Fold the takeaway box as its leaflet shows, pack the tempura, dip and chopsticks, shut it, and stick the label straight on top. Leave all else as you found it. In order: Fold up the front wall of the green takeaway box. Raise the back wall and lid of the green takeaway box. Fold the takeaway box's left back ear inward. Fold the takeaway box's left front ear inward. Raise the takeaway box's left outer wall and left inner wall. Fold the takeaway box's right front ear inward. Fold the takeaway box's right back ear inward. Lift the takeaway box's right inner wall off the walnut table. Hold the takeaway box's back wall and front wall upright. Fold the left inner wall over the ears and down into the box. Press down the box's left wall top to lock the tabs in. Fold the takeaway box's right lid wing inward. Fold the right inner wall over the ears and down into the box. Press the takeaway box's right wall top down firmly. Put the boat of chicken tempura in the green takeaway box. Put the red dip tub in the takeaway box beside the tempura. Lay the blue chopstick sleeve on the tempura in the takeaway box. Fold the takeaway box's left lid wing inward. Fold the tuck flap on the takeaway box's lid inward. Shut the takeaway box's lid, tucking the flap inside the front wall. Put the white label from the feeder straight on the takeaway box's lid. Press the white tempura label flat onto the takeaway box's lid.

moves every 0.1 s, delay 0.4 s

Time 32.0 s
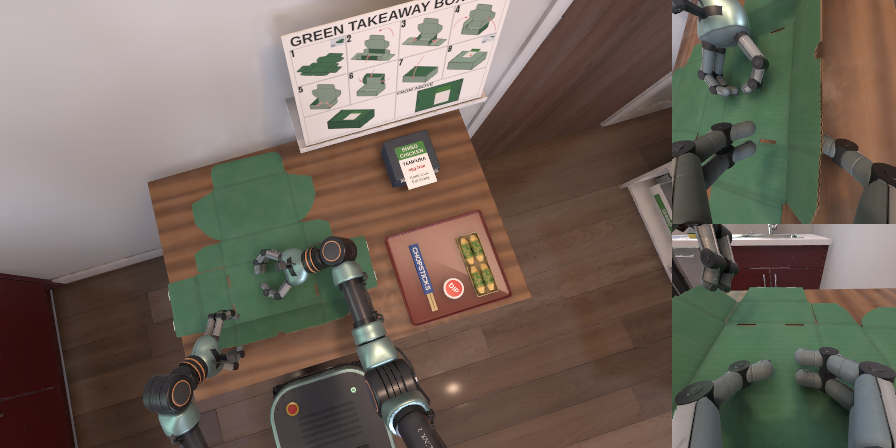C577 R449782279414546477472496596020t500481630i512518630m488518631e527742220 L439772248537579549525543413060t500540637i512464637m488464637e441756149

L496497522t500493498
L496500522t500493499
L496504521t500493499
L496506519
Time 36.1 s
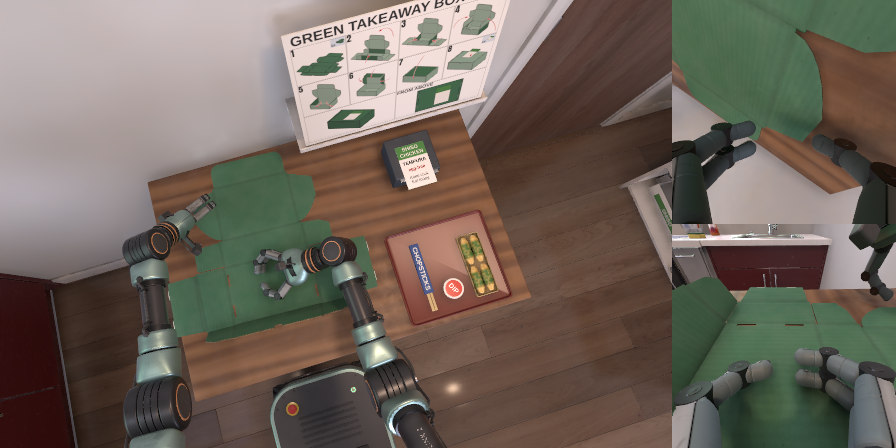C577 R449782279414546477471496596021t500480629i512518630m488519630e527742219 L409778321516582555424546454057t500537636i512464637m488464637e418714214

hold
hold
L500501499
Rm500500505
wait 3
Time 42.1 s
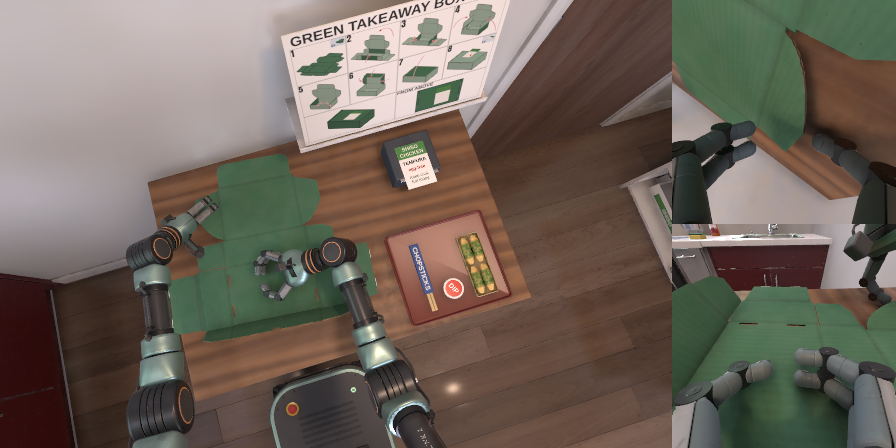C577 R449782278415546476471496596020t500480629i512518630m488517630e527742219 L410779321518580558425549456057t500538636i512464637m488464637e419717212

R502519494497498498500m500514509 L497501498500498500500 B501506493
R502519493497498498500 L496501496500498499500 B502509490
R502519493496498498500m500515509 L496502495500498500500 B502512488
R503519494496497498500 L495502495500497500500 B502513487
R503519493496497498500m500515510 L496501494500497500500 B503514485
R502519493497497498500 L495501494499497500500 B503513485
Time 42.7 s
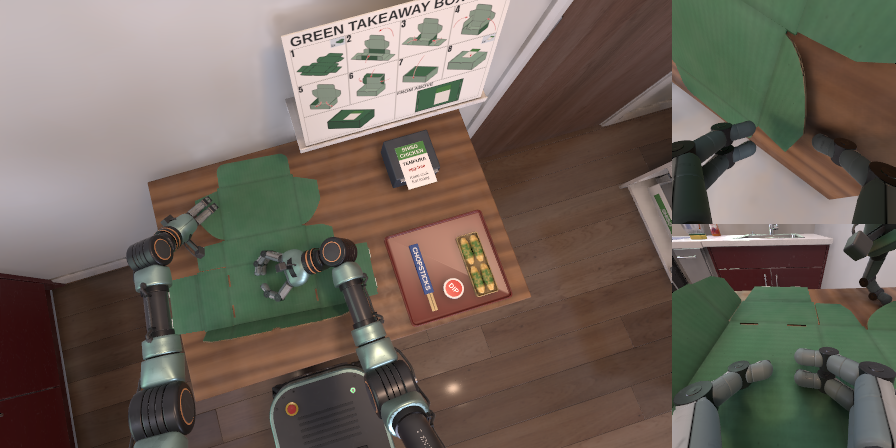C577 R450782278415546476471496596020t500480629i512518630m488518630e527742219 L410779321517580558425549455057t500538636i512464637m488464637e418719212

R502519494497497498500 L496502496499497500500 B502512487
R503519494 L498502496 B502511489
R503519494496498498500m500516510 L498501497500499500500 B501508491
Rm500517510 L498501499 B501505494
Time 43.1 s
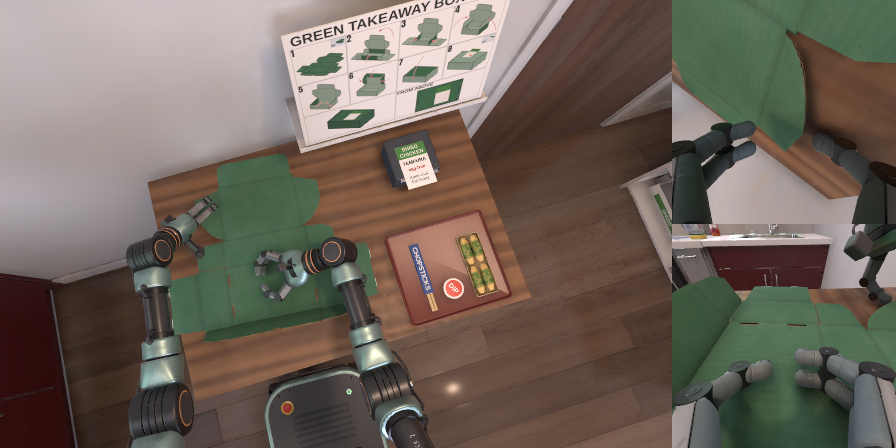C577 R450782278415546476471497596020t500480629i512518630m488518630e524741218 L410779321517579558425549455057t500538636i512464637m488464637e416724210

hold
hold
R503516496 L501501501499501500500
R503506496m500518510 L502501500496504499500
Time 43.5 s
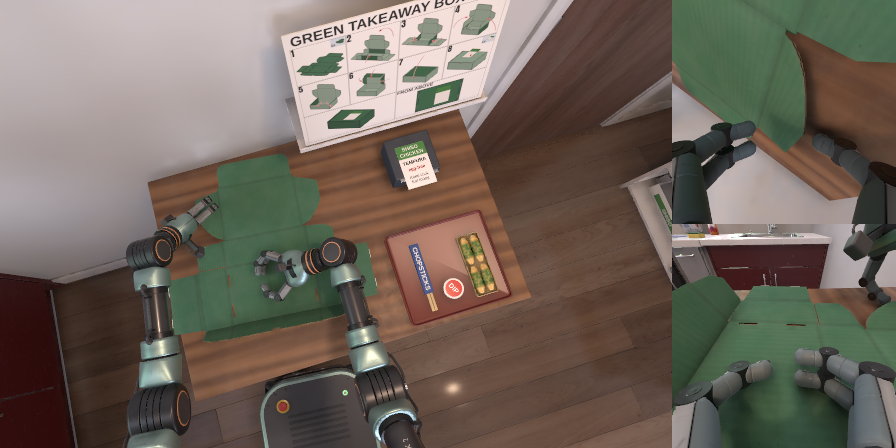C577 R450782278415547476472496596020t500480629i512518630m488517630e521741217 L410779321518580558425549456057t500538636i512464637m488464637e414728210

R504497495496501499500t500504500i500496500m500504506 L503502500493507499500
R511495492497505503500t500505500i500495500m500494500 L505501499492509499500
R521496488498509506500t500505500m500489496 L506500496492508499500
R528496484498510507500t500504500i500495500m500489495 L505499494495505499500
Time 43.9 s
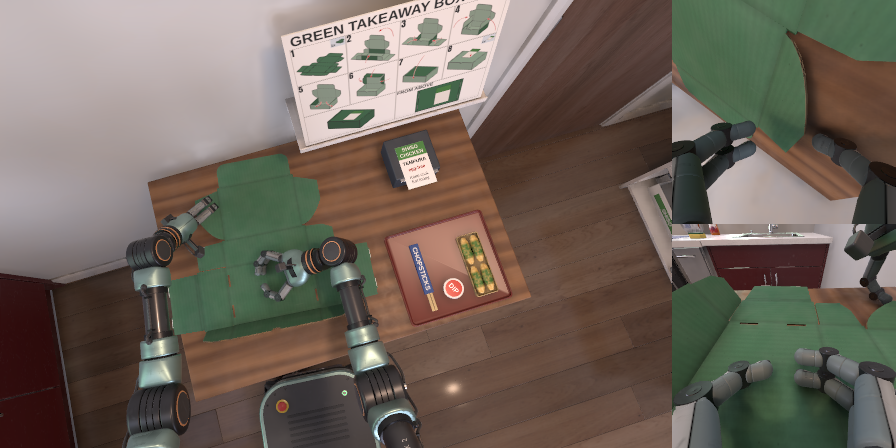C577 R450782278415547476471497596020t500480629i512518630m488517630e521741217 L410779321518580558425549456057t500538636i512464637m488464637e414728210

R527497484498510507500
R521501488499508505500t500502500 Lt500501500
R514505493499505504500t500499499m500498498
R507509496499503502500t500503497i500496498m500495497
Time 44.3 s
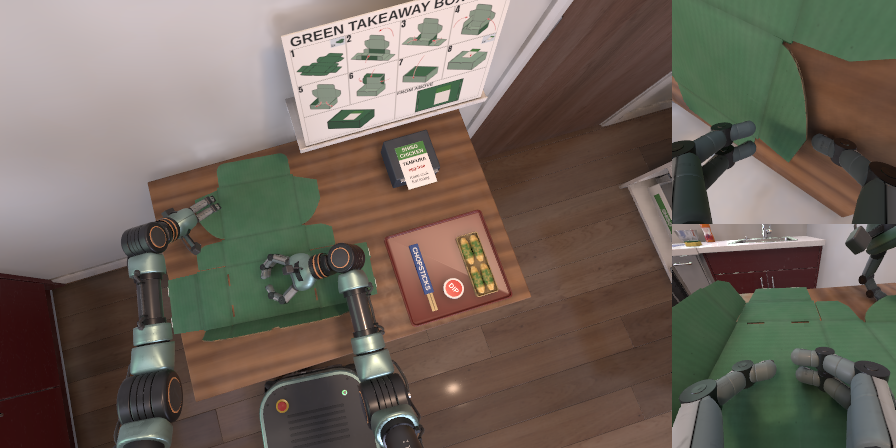C577 R455781276412544481478499598014t500485629i512514630m488517634e526747209 L412780321525585546420545459057t500537636i512464637m488464637e412720216

R503510498t500501500i500499500m500499499
R501508498500500500500t500503499i500497499m500497499
Rt500500502i500502501m500502501
Rm500502502
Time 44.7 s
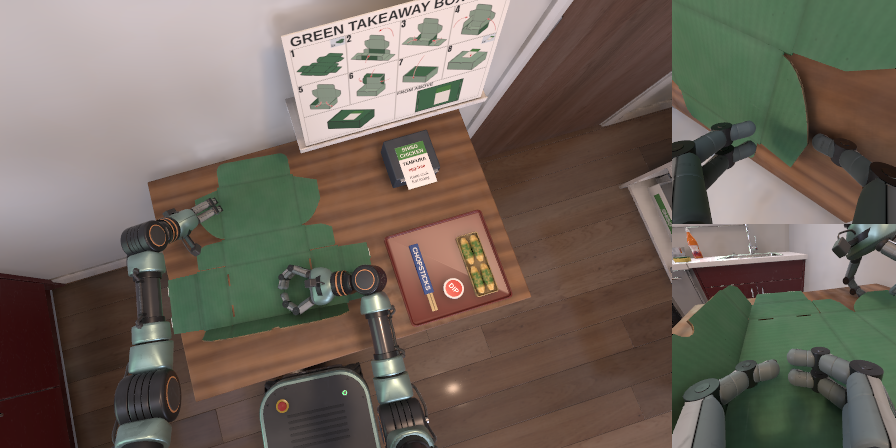C577 R464781271407537491490500600007t500487629i512511630m488511631e534752198 L413780320526586544420545460057t500538636i512464637m488464637e411718217

hold
hold
Rm500502503
L501499499
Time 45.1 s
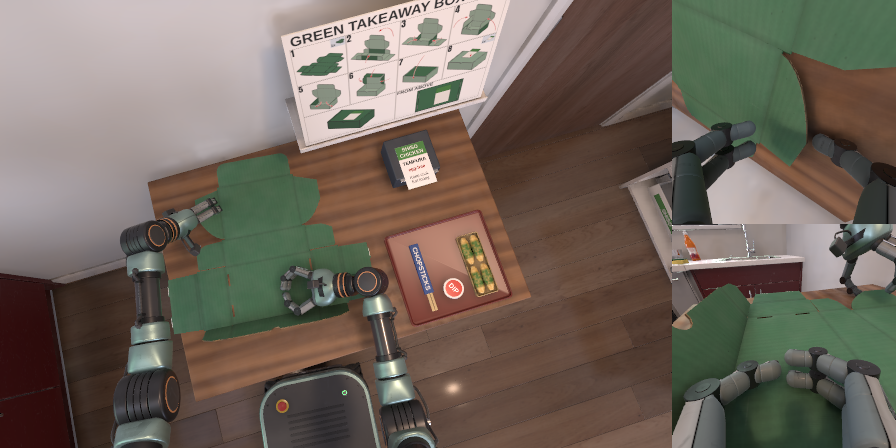C577 R464782271407535492491499600003t500489628i512509630m488510629e535752198 L412780320526586544420545460058t500538636i512464637m488464637e411718217

Rm500503503 L501498498
Rm500503503
hold
Rm500503504
hold
R501509498m500504504
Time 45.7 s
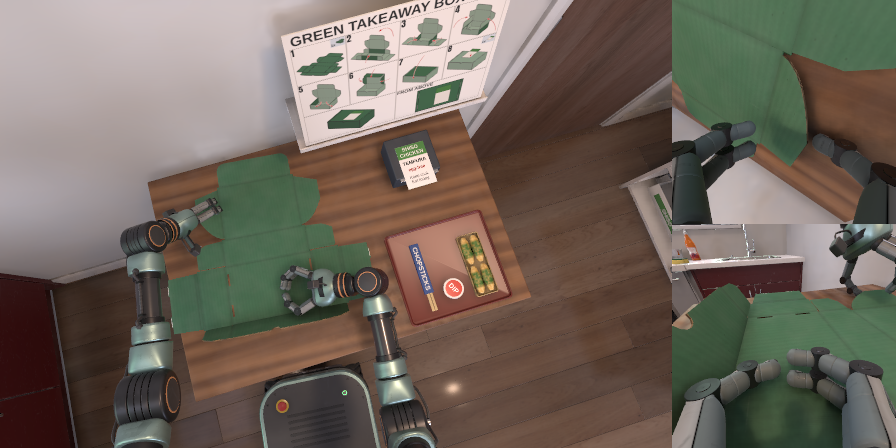C577 R464782271407535492491499600005t500488630i512511630m488510629e535752198 L413780320526586544420545460058t500538636i512464637m488464637e412719216

R501511498
R501512497
Rm500505504
hold
Rm500506505
hold
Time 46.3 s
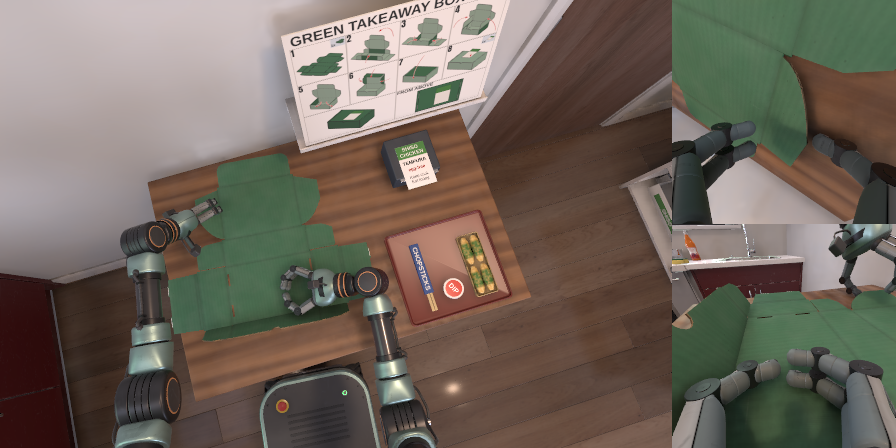C577 R464782271407535492491499600005t500488630i512511630m488510630e535752198 L413780319526586544420545460058t500538636i512464637m488464637e412719216

R501513497 L503500500500501500500
R501515498 L509501501498504500500
Rm500507506 L514501500497506500500
R502515497 L515499496497506500500
Rm500508506 L514500491497506500500
Rm500509507 L514499489497507500500
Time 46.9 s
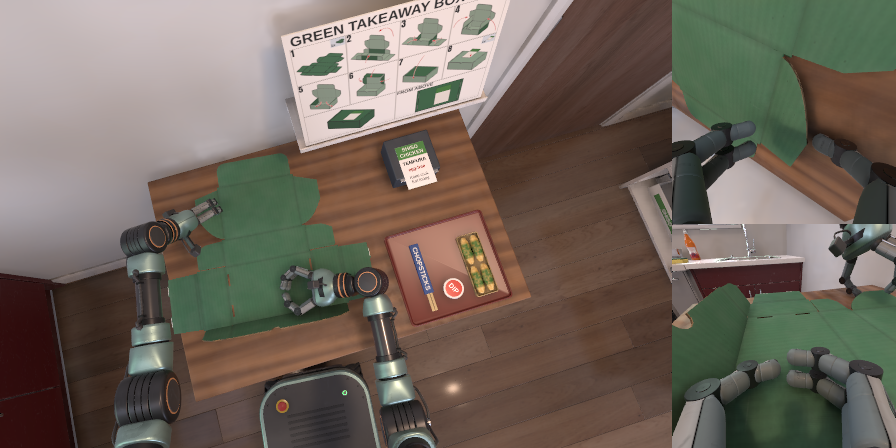C577 R464782271407535492491498600005t500488630i512511630m488510629e535752198 L413780319526586544420545461058t500538636i512464637m488464637e412719216

L516500489498508500500
L518502491498511499500
Rm500510507 L517503494499513499500t500499500
Rm500510507 L514499495501514498500
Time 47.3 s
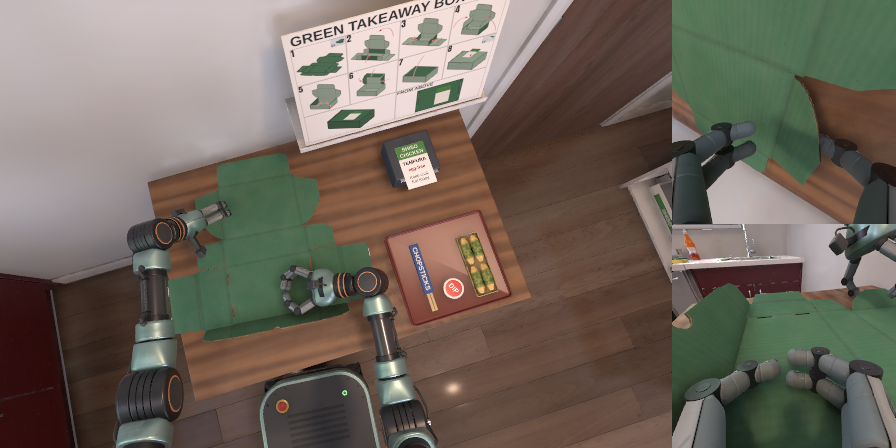C577 R464782271407535493491498600005t500488630i512511630m488509629e535752198 L419780317530588538416543466058t500539636i512464637m488464637e414717218

L510497494503515497500t500498500
Rm500511508 L505493493504515496500t500497500
L503490493505514495500t500496500
L503490491505514495500
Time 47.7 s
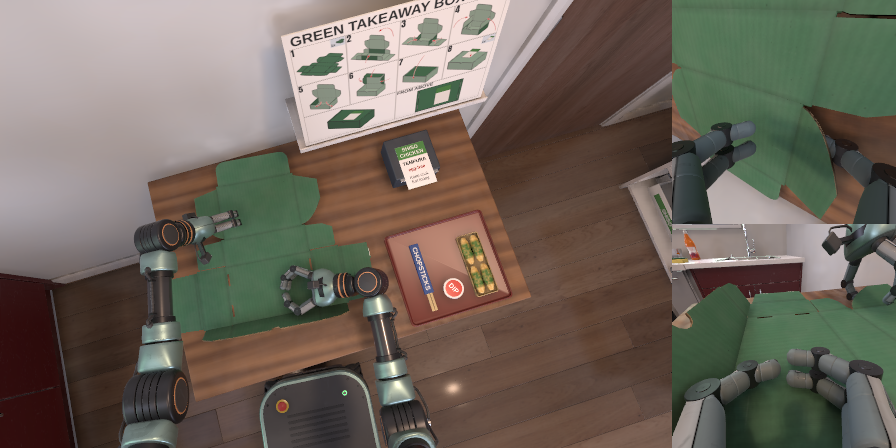C577 R464782271407535493491498600005t500488630i512511630m488510629e535752198 L426780313536588531412543478059t500539636i512464637m488464637e416718218

Rm500512508 L505491489506514495500t500495499
L506492487506514495500t500494499
Rm500513509 L507495485506514495500t500493499
L507495484507514496500
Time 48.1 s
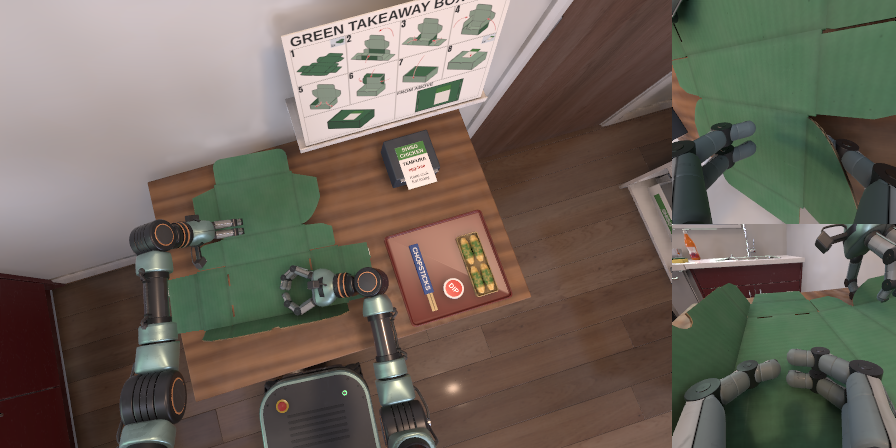C577 R464782271407535493491498600005t500488630i512511630m488510629e535752198 L429778310547584527412548500060t500541637i512464637m488464637e414719217

L508497483507514496500t500492498
Rm500514509 L507497484506514495500t500491498
L505497485506514496500t500491498
Rm500514509 L504498486507514497500t500491498
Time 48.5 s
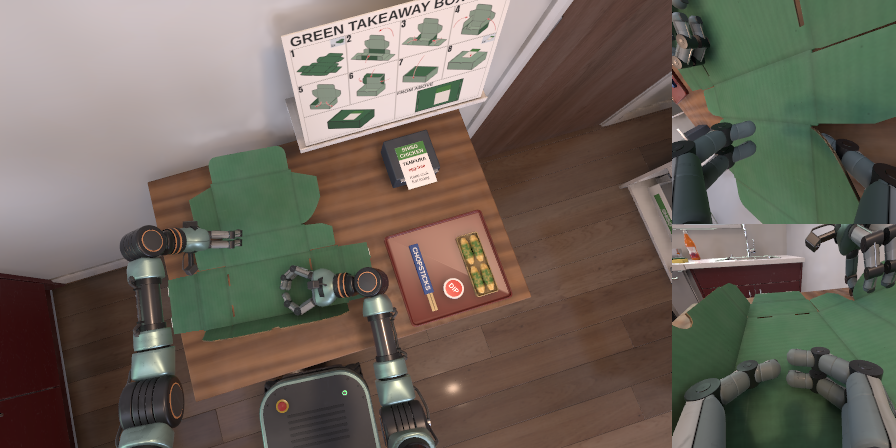C577 R464782271407535493491498600005t500488630i512511630m488510629e535752198 L430774305557579523418553523061t500541637i512464637m488464637e412723213

Rm500515509 L502497488508513498500
L500496488508513498500t500492498
Rm500515509 L500496488508512498500
L500496487509512499500
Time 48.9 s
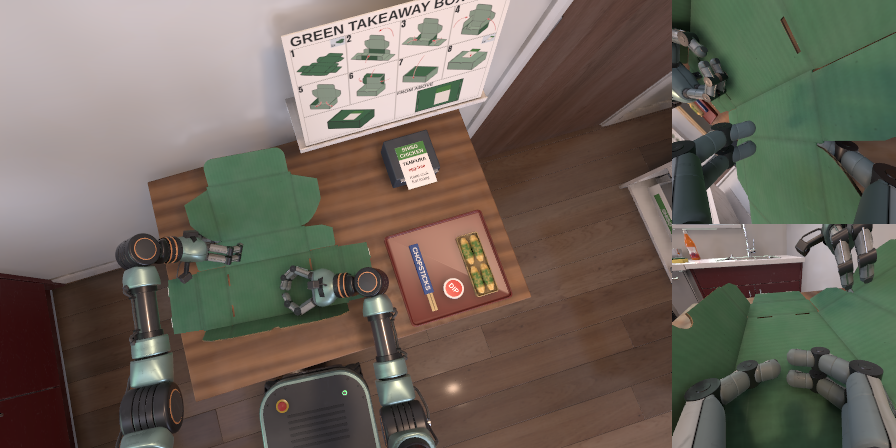C577 R464782271407535493491498600005t500488630i512511630m488510630e535752198 L432773299565573519427554542060t500540637i512464637m488464637e411728210

Rm500516510 L500497486511512499500
L501497486511511499500t500493499
L501497485511510499500
L501497484512510499500
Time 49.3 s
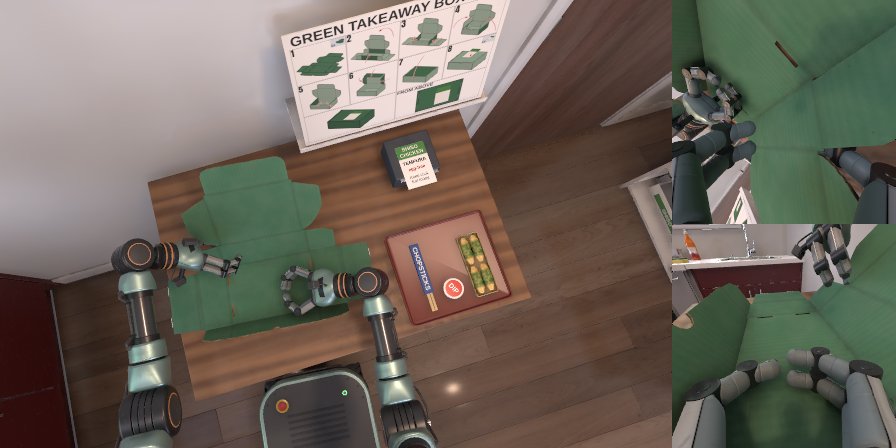C577 R464782271407535492491498600005t500488630i512511630m488510630e535752198 L433771293571569514441548564057t500537636i512464637m488464637e409730207

Rm500517510 L502498482512510499500
L502500480512509499500
L502502478512508499500
Rm500517510 L502504474511508498500t500494498
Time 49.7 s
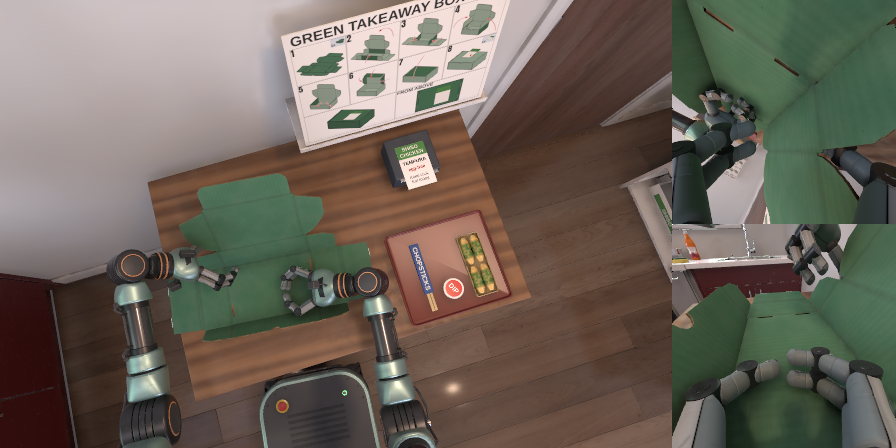C577 R464782271407535492491498600005t500488630i512511630m488510630e535752198 L433769287575565515453537580058t500538636i512464637m488464637e408735202

L502505477508506498500
Rm500518510 L501503488504503499500t500495498
hold
hold
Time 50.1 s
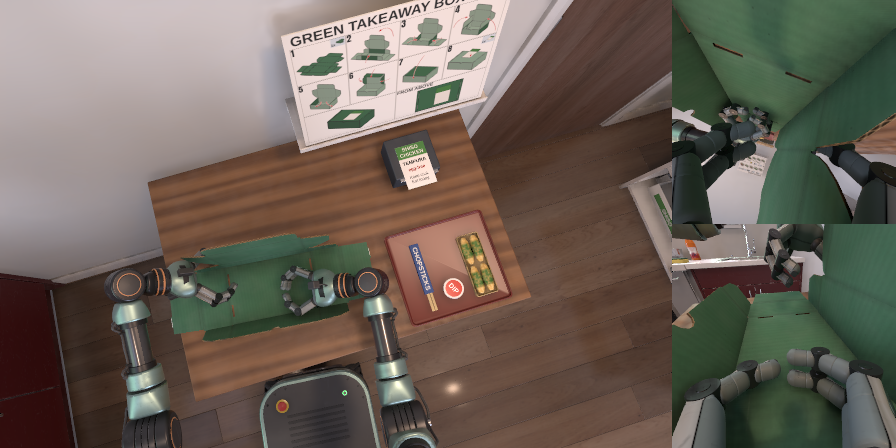C577 R465782271407535492491498600005t500488630i512511630m488510630e535752198 L433769279578560517464521591056t500537636i512464637m488464637e407741193

hold
L495501516498500504500
Rm500518510 L489503531498500507500
L485509535497500509500t500497499
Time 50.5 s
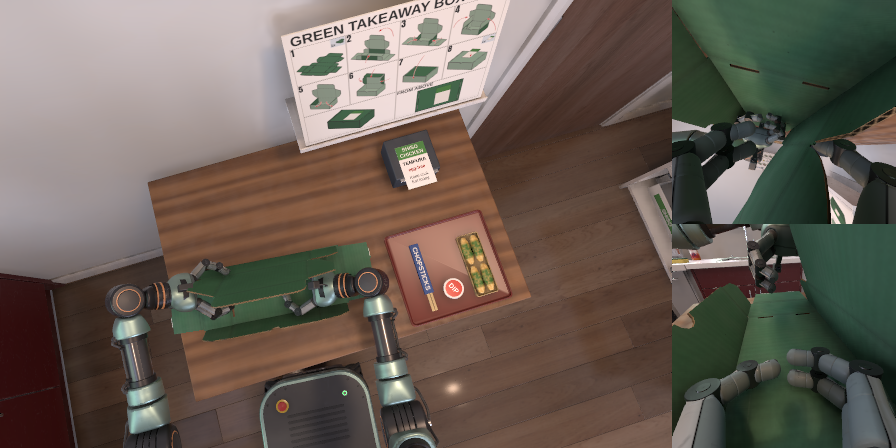C577 R465782271407535492491498600005t500488630i512511630m488510630e535752198 L434770273580557518470513594057t500538636i512464637m488464637e406745187

L481516529498499509500t500499500
L478518516499498508500t500501500
L475518505500497508500
R500515499 L475514494501497506500t500502500
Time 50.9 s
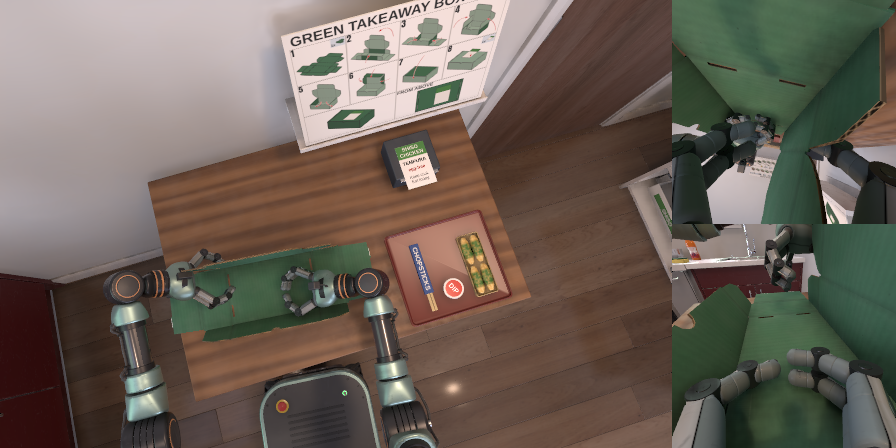C577 R465782270407535492491498600006t500488630i512511630m488511631e535752198 L431771281577562516470513594053t500533635i512464637m488464637e406741194

L478509488501498504500t500503501
L487506491t500504501
L496502498500499501500t500503501
Rm500518509
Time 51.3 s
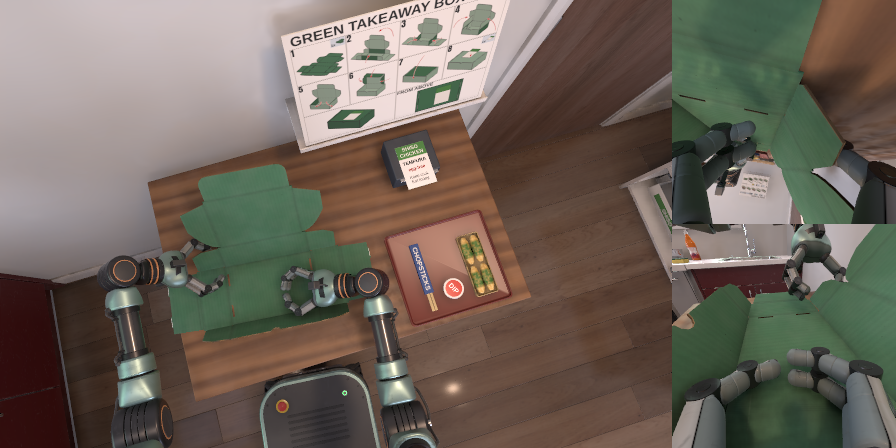C577 R465782271407535492491498600006t500488630i512511630m488511631e535752198 L422778286569571517466510593054t500534635i512464637m488464637e404734201

hold
hold
hold
L499501502
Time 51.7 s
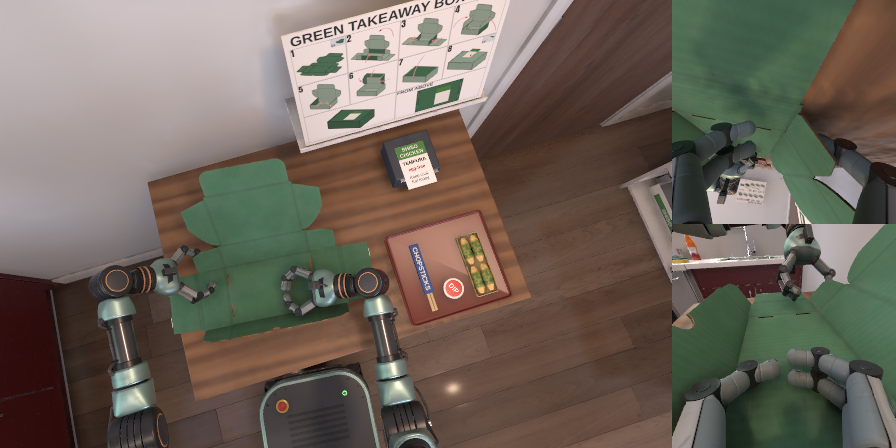C577 R465782271407535492491498600006t500488630i512511630m488511631e535752198 L417780283566572519464508593058t500538636i512464637m488463637e401737196

L499502503
L499502503
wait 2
L501495491501503499500
L504489481502505498500
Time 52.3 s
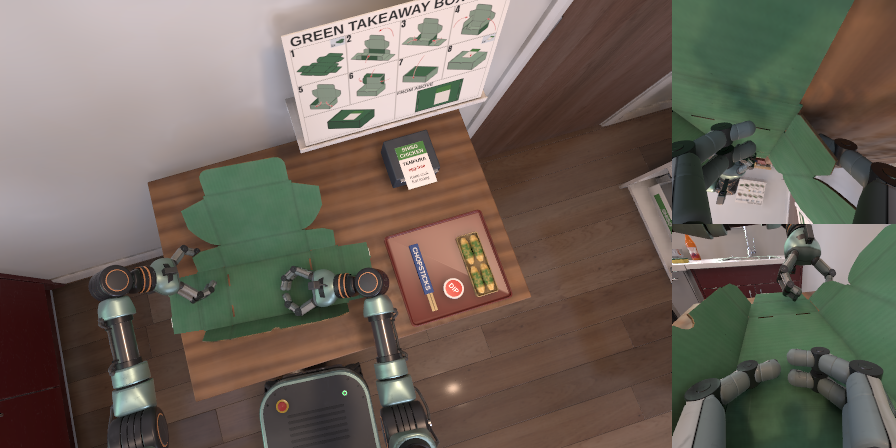C577 R465782271407535492491498600006t500488630i512511630m488511631e535752198 L417780283566572519464508593058t500538636i512464637m488463637e401737197

L510487479t500499500
L518487484
L526489493
L530492500
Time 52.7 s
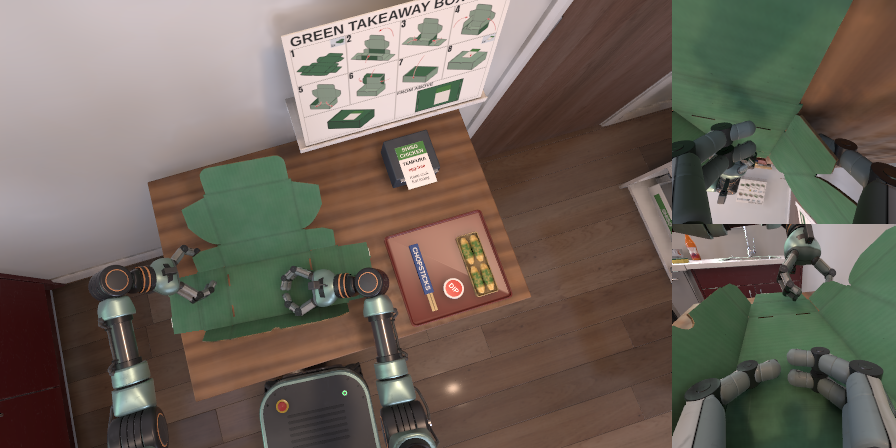C577 R465782271407535492491498600005t500488630i512511630m488511630e535752198 L417779282567572519465508594058t500539636i512464637m488463637e401738195

L530497508500501499500t500498499
L527501513
L522505514t500498500
L517507514
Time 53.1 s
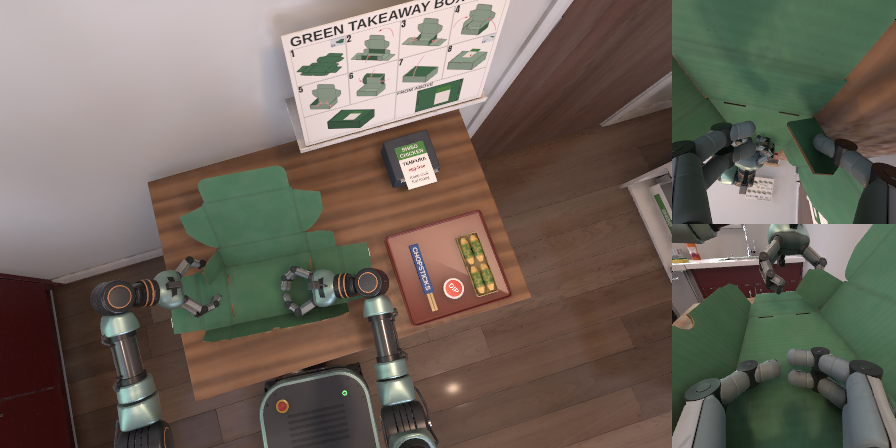C577 R465782270407535492491498600006t500488630i512511630m488511630e535752198 L424773275568571518468507594058t500539636i512464637m488463637e404743189

L512509513t500500501
L505508510
L491498495t500501500
L476489480t500502500
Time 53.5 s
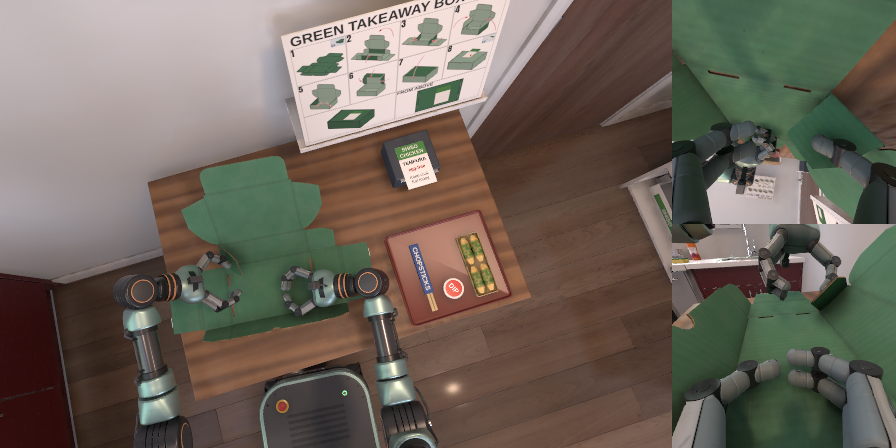C577 R465782270407535492491498600006t500488630i512511630m488511630e535752198 L436773278569571518469507595056t500537635i512464637m488464637e412743192

L464488479
L458492484
L458497486500500500500
L461501482501499501500
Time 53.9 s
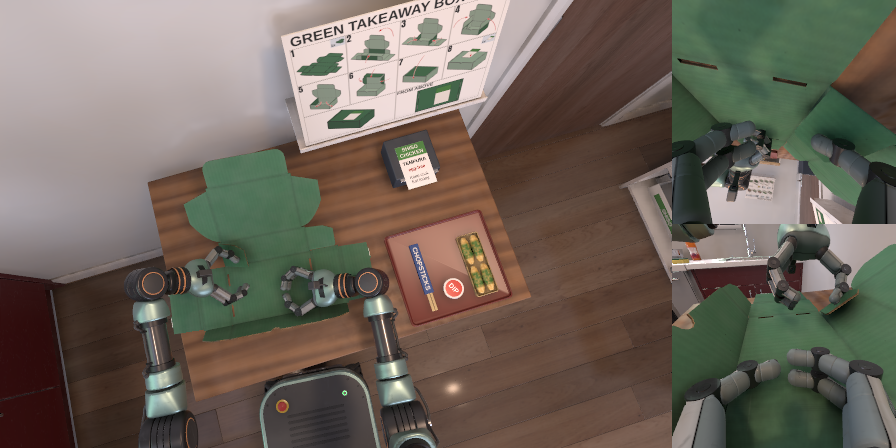C577 R465782271407535492491498600006t500488630i512511630m488511630e535752198 L438774280569571517469507595056t500536636i512464637m488463637e413742193

L467503473503499501500
L472504463504499501500
Rm500518510 L479506460503499501500
L486509461502499500500
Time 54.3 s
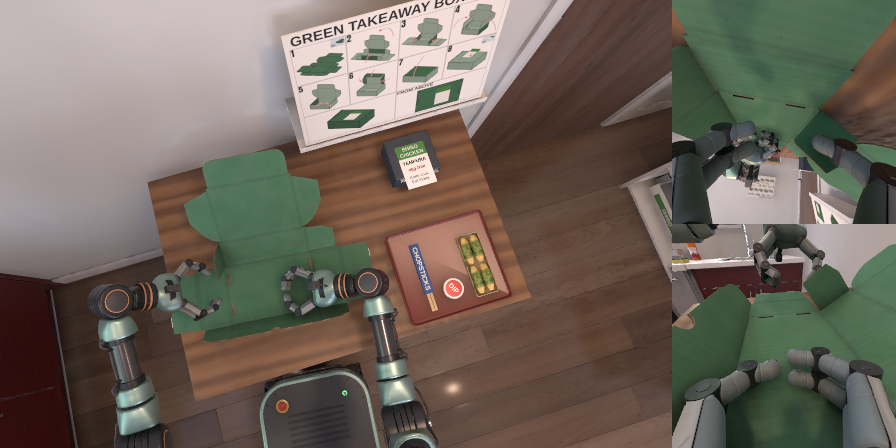C577 R465782270407535492491498600006t500488630i512511630m488511630e535752198 L421770272568571518468507595058t500538636i512464637m488463637e401743186

L497511468501499500500
L508512476
L518511489
L523508502
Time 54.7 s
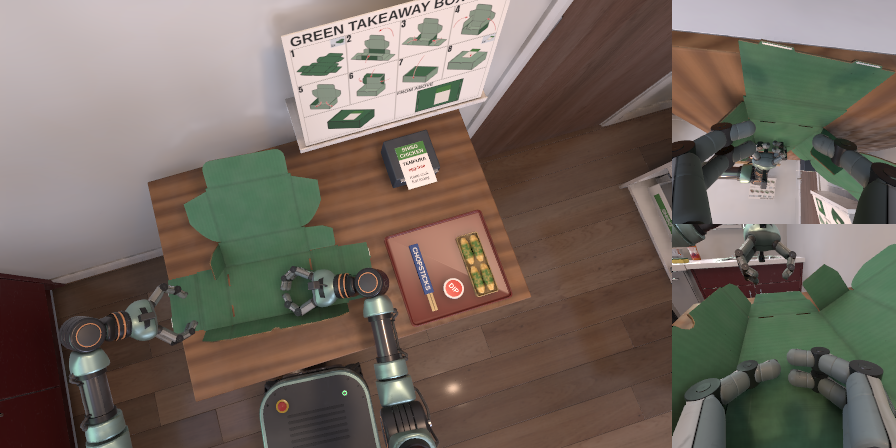C577 R465782270407535492491498600006t500488630i512511630m488511630e535752198 L408772257566571523466501594058t500538636i512464637m488463637e388745168

L522507514
L517506523
L511502528
Rm500517510 L507498531500500500500
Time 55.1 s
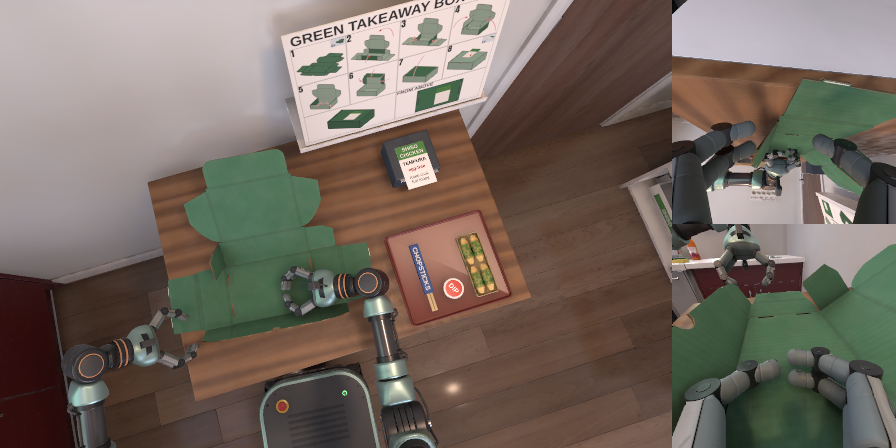C577 R465782270407535492491498600006t500488630i512511630m488512631e535752198 L411776245566571524465500594058t500538636i512464637m488463637e386746155

L511494529
L517493525
L524493518
L529493511m500502500
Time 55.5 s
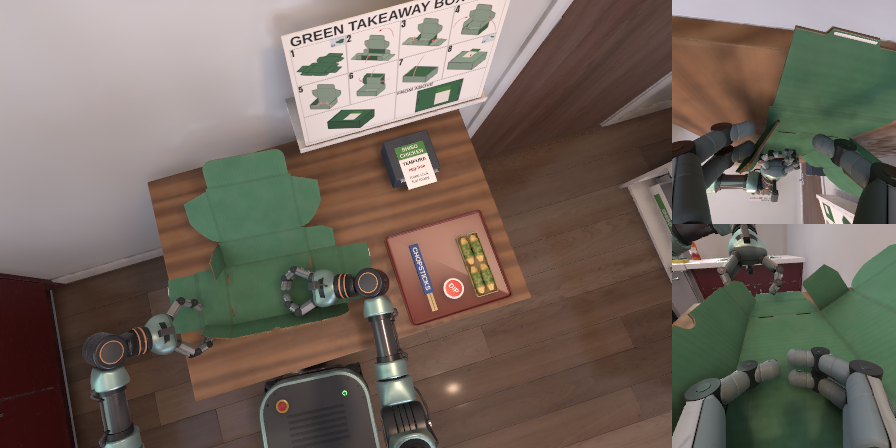C577 R465782270407535492491498600006t500488630i512511630m488511631e535752198 L419778253566571524466500594058t500538636i512464637m488462637e395750163

L532494505m500502500
L530496501
L526499499
L521502498
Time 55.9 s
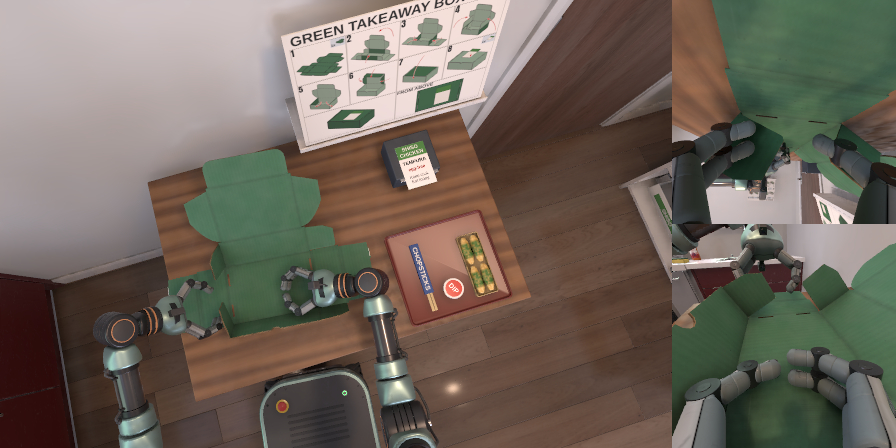C577 R465782271407535492491498600005t500488630i512511630m488511631e535752198 L425775263566571524466500594058t500538636i512464637m488462637e403750173

R500515499 L517505496m500500501
L512507495m500499500
Rm500517509 L507504497
hold
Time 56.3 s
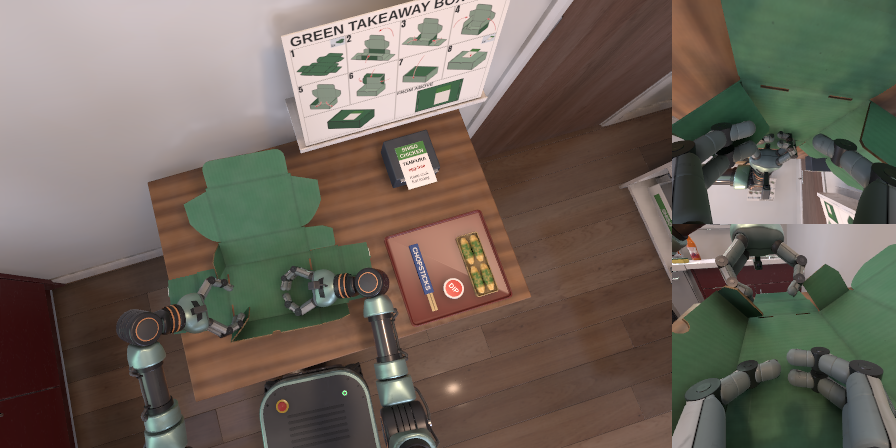C577 R465782270407535492491498600005t500488630i512511630m488511631e535752198 L438773263566571524466500594057t500538636i512464637m488464637e415752174

hold
hold
L496481504497501499500i500499501
L492462508495501498500
